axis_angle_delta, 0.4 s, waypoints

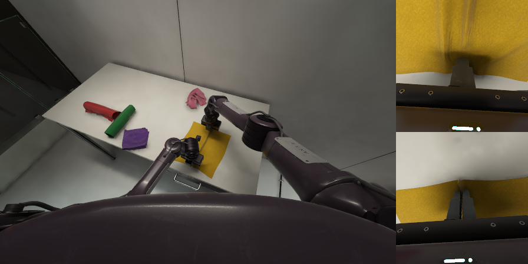R 603 -84 895, 14 -7 -99, -45 -89 0, 2. L 381 29 894, 1 0 -100, -45 -89 0, 0. Base. Head 0 58. Camera 122 0 1642, 53 0 -85, 0 -100 0

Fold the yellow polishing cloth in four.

right position: -0.1 -0.1 -0.4; rotation: -0.92 0.31 -0.24 0.1; gripper: 0.3
left position: 0.0 0.1 0.8; rotation: -0.05 1.00 -0.03 0.6; gripper: 4.0
base: 0.0 0.0 0.0
head: 0.0 -0.1
